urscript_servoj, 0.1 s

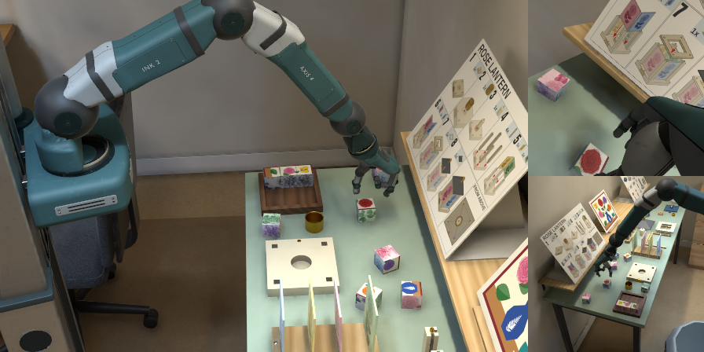R joints 3 59 86 10 12, 678 -7 83, -18 14 -97, 95 -21 -21, 36, tips 15 11 124, 15 82 125, 6 43 74. Torso joints 752. Base. Camera 107 -1202 1129, 20 77 -60, 96 -29 -4
servoj([0.0461, 1.0326, 1.4992, 0.1677, 0.2146])
rq_move(158)
set_thumb([0.015, 0.011, 0.124])
set_index([0.015, 0.082, 0.125])
set_middle([0.006, 0.043, 0.074])
set_torso([0.752])
set_base([0.000, 0.000, 0.0000])

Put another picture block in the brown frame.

servoj([0.0448, 1.0557, 1.4942, 0.1483, 0.2162])
rq_move(159)
set_index([0.015, 0.083, 0.126])
set_middle([0.006, 0.043, 0.075])
set_base([0.000, 0.000, 0.0002])
